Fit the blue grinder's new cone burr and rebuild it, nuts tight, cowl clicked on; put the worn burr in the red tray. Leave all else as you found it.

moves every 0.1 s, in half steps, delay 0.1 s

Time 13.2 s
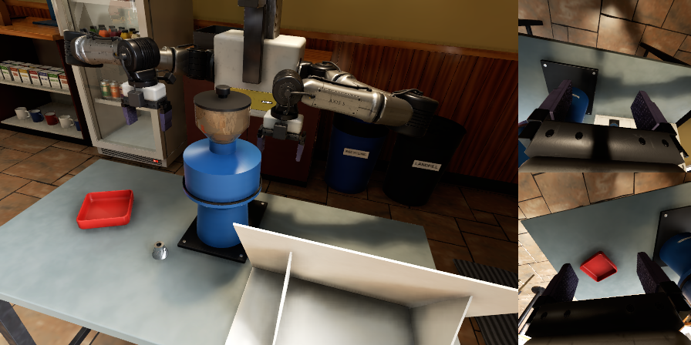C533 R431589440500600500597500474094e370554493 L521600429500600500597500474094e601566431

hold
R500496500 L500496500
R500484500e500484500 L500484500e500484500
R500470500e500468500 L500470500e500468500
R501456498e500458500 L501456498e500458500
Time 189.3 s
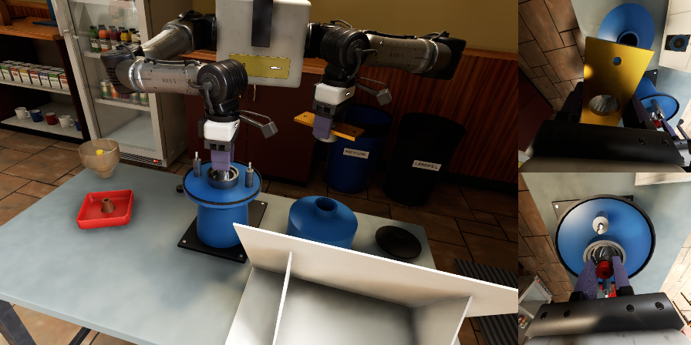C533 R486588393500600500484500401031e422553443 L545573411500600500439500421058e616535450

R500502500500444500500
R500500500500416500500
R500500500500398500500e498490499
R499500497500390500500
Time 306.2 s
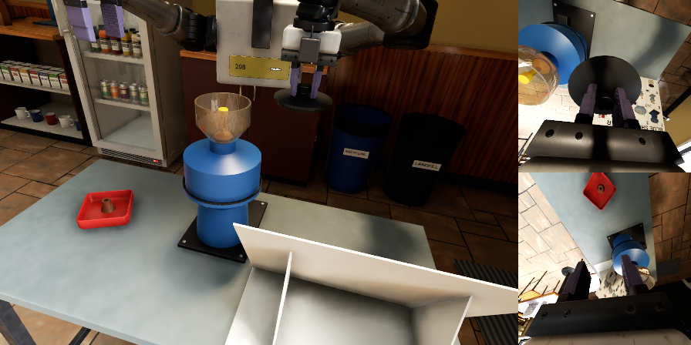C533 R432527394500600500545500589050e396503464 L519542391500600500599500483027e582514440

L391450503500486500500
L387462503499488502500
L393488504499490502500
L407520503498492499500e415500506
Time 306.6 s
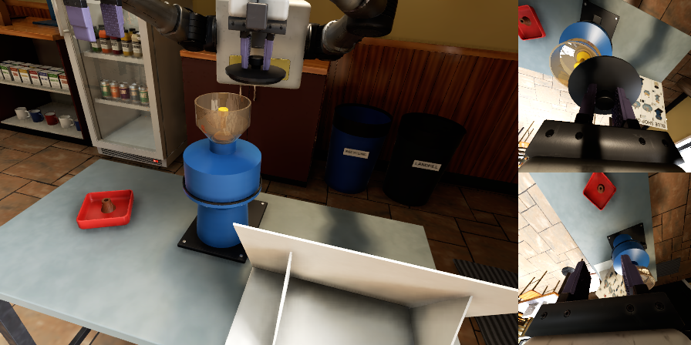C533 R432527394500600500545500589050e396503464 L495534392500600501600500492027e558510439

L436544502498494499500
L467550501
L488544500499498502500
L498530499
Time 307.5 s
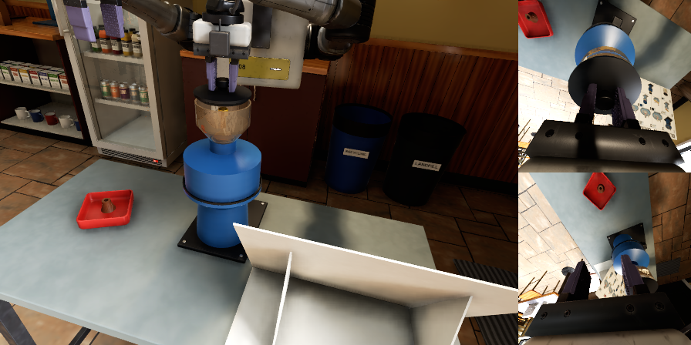C533 R432527394500600500545500589050e396503464 L486545393500600500600500496027e552515438

L500504500
L500512500
L500516500
L500516500
L500512500
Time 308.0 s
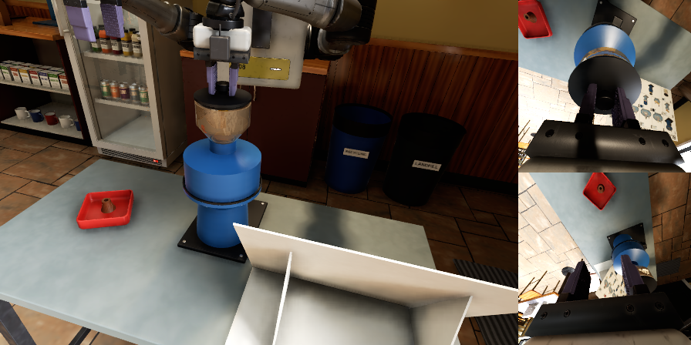C533 R432527394500600500545500589050e396503464 L486548393500600500600500496027e552517438

L500506500
L500504500
hold
hold
L500500500
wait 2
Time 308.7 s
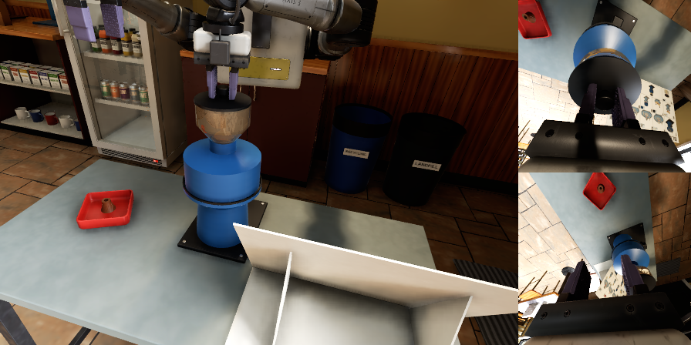C533 R432527394500600500545500589050e396503464 L486549393500600500600500496027e553517438

R500500500
L500500500500500500519
hold
hold
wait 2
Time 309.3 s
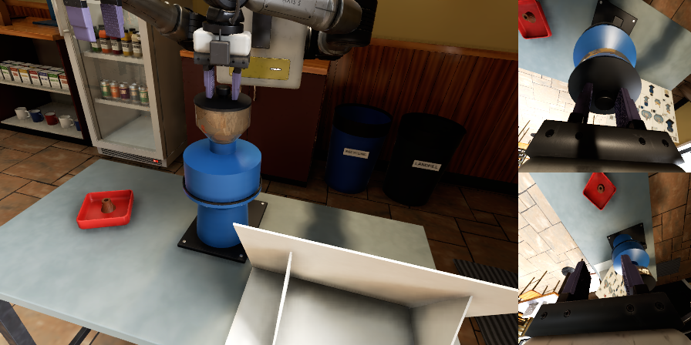C533 R432527394500600500545500589050e396503464 L486549393500600500600500496046e553517438

hold
L500492500
L500474500
L502454501
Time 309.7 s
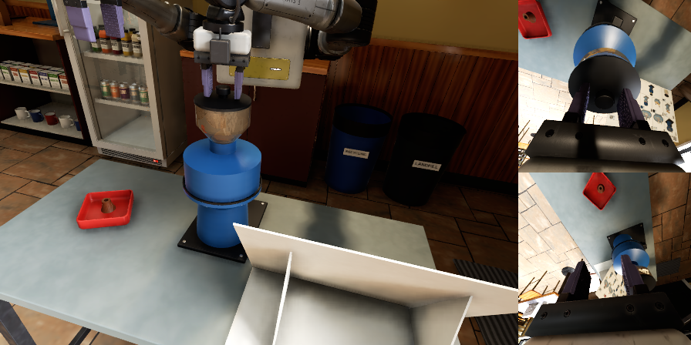C533 R432527394500600500545500589050e396503464 L486547393500600500600500496046e552516438

L511440504
L532438512
L566444525
L595456535501498498504e604470508
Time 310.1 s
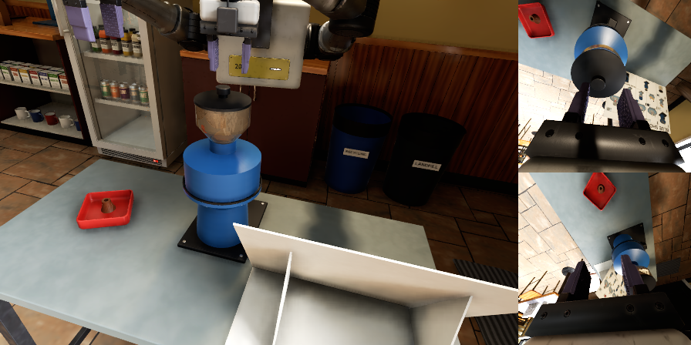C533 R432527394500600500545500589050e396503464 L493534395499600499600501495046e559510439

L608468541e621460520
L612478543e624468527
L613484545e622486530
L611488544e614492535
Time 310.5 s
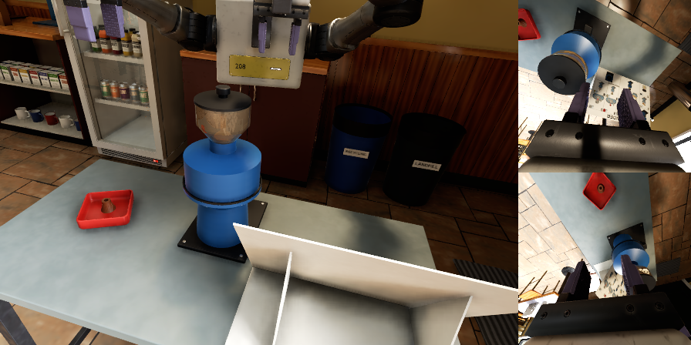C533 R432527394500600500545500589050e396503464 L516528404500600499600500496050e585504444

L602492539e600484543
L586496532e581484541
L560498524
L538498515
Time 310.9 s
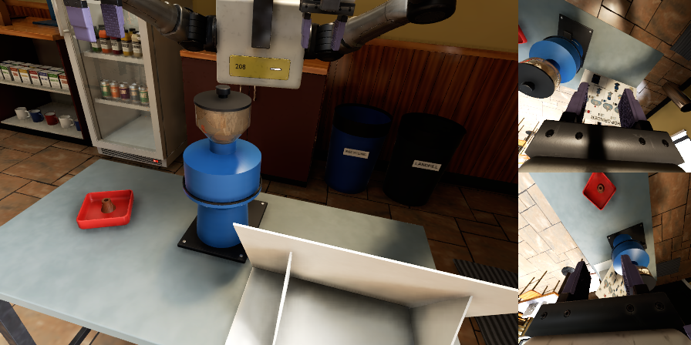C533 R432527394500600500545500589050e396503464 L535527411500600500600500496050e602502452

L519500507
L510500503
hold
hold
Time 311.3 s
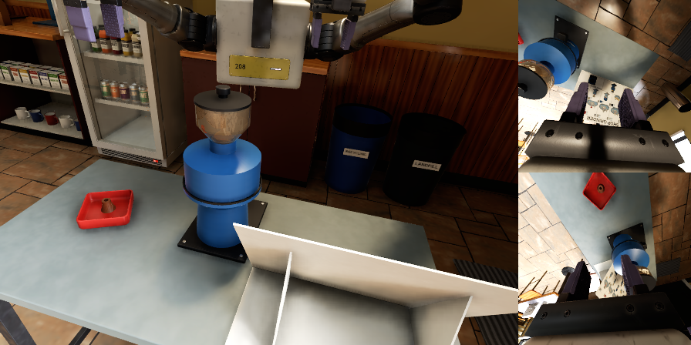C533 R432527394500600500545500589050e396503464 L538527413500600500600500496050e605502453

hold
hold
hold
hold
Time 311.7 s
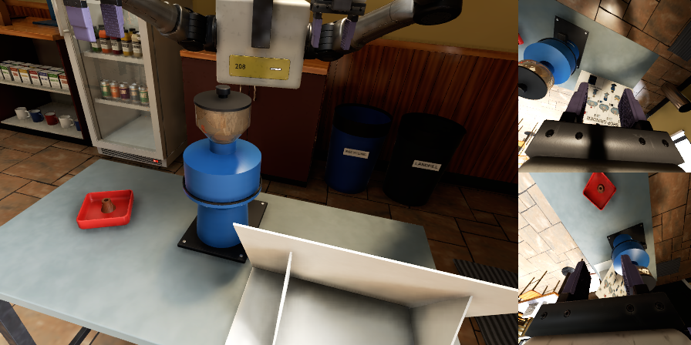C533 R432527394500600500545500589050e396503464 L538527413500600500600500496050e605502453

hold
hold
hold
hold
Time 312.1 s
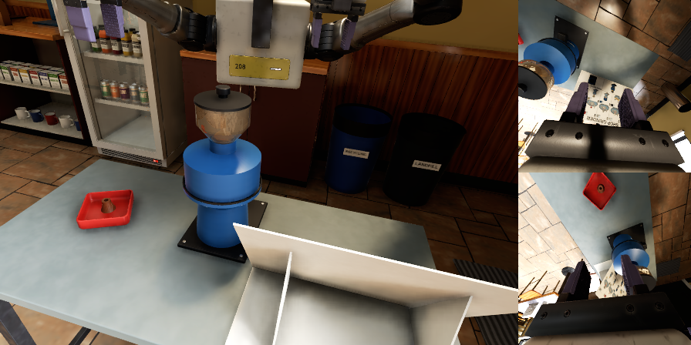C533 R432527394500600500545500589050e396503464 L538527413500600500600500496050e605502453

done
